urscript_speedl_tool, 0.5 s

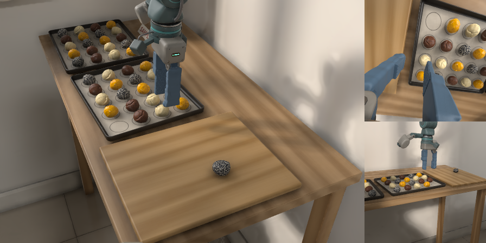R -46 481 776, -8 100 3, -40 -6 91, 46. Camera 555, 0 59 80, 100 0 0

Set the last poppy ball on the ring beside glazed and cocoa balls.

speedl(in_tool([-0.023, -0.124, -0.064, -0.39, 0.29, 0.54]), a=5)
rq_move(124)
